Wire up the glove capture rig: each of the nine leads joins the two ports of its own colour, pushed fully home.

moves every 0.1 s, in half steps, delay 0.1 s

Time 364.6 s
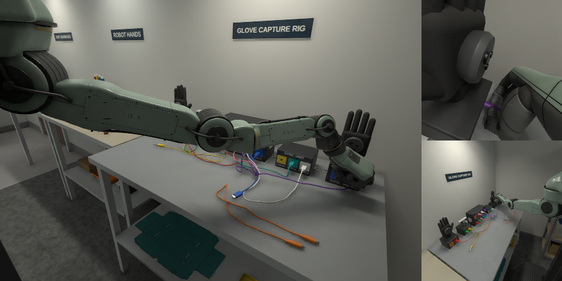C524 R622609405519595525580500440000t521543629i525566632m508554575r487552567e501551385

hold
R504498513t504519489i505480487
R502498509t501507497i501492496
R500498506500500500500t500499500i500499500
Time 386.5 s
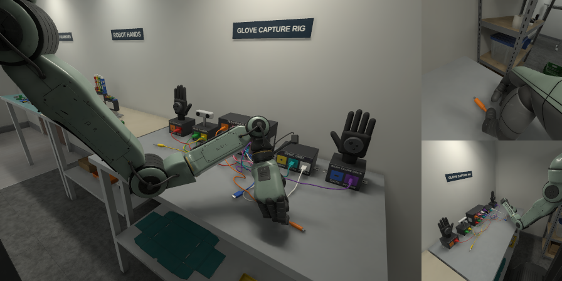C524 R554609368542590493469508405007t522538628i524576631m508553590r487548580e457582377

R520512490490520504500
R526514487490524504500
R523516487493520504500
R516518491496514504500
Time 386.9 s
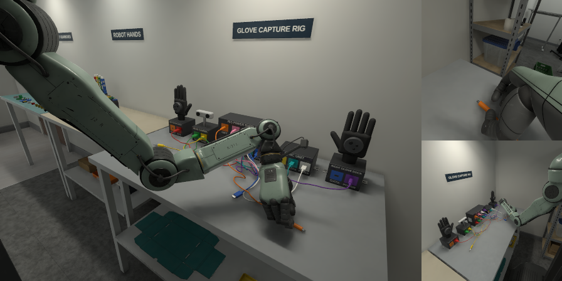C524 R558612365539591482456501410010t522536628i524577631m508553590r487548580e465577379

R509518495
R503516497
R501512499
R500508500
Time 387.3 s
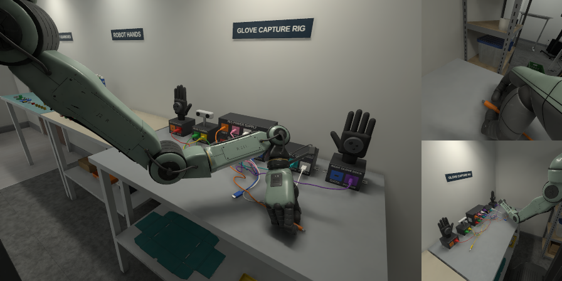C524 R560616364536591478450499413010t522536628i524577631m508553590r487548580e469573380

R500504500
hold
Rt500499501
hold
Rt500501501i500498500
Rt500504500i501495500
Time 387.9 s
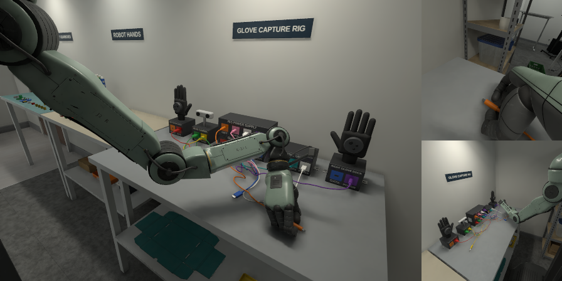C524 R560617363536591478450499413010t523536628i524577631m508553590r487548580e469573380

hold
Ri500495500
Rt499502500i500495500
Ri500495500
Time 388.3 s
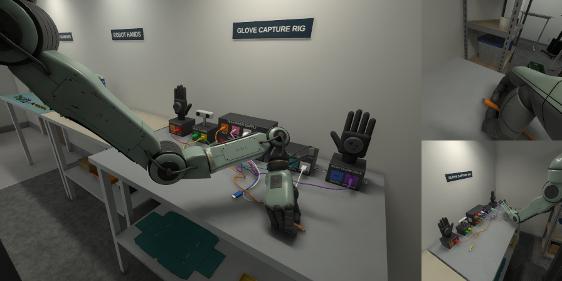C524 R560617364536591478450499413004t523539628i524572631m508553590r487548580e469573380

Rt499502501i500495500
Rt499503500i500497499
Rt500501499
Rt500506497i501493496m500500497r500500497
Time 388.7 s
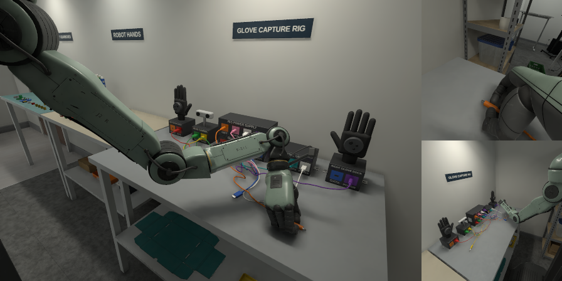C524 R560617364536591478450499413001t523540629i524568631m508553590r487548580e469573380

Rt501511494i502489493m500500496r500500496
Ri502489493
Rt501509497i501492496m500500496r500500496
Rt501505499i501495498m500500496
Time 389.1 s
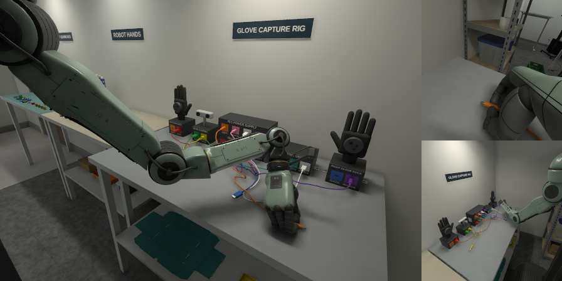C524 R560617363536591478450499413000t522542627i525566630m508553586r487548576e469573380

Rr500500497
Rm500500496r500501497
Rm500500496r500501497
R500500500499500499500t501506498i501494497r500501497
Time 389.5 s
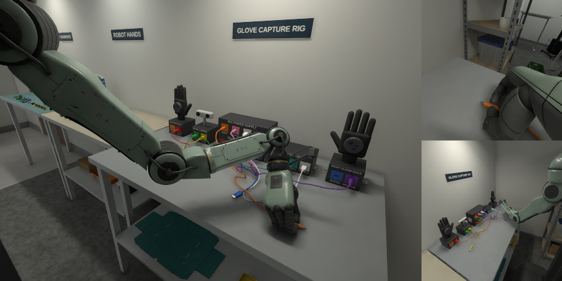C524 R560617363536591478450499413000t522542628i525566630m508553581r487549572e469573380

R500494500500500494500t501508497i501492496m500500497r500501497
R497484503500500492500t502508497m500501497
R485470511501496489500t502509497i502491496r500501498
R473460521501490489500r500502499
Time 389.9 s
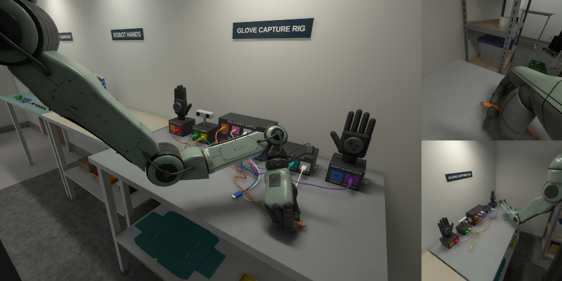C524 R560614364540589479451501413000t522542628i525566631m508553577r487550568e468575380

R461452532501482489500t502510496i502490495
R451450541499476490500t502512494i502488493
R442452549500472492500t502514493i502486491
R436450557500470492500t503516492i503484490
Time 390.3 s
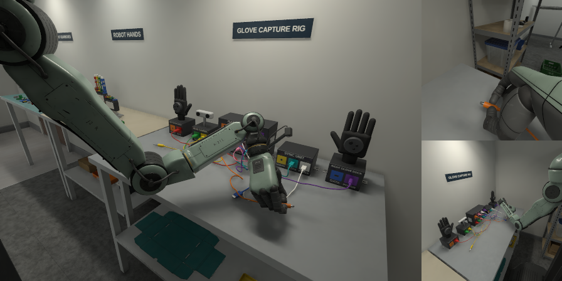C524 R551604372550585486465505407000t522542628i526566631m508554576r487552568e456582380

R430450563499466490500t503518491i502483489
R421452571498462489500t504520489i503481487
R412456579499460490500
R406462584501460489500
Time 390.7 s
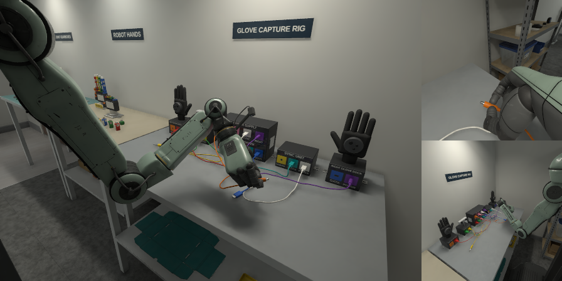C524 R535593387559581501492507401000t522543628i525566631m508554576r487552568e439589380

R406472587500460492500
R406482590500460494500
R404488591499460496500
R404490591500460497500
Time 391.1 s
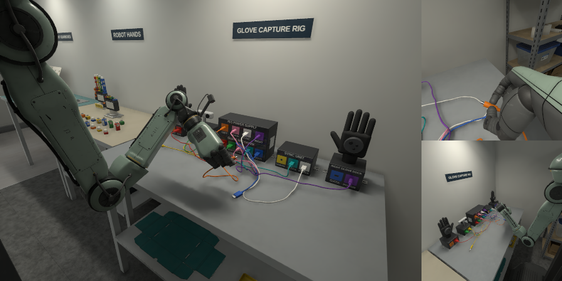C524 R514586407561577519522506403000t522543628i525566631m508554576r487552568e423594376

R403492593500460497500
R402494591502462496500
R400498590504464496500
R399504588504468499500
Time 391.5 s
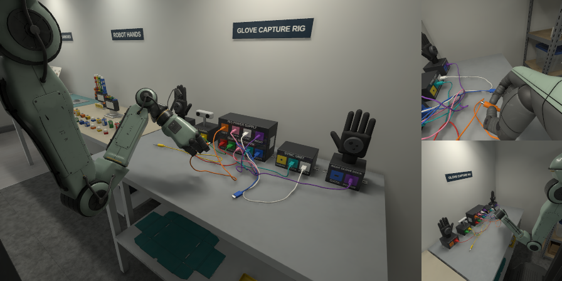C524 R492584427556575535548505413000t522543628i525566631m508554576r487552568e413595372

R398508587504470499500
R396514585507472499500
R395518584508474500500
R395518584505474503500
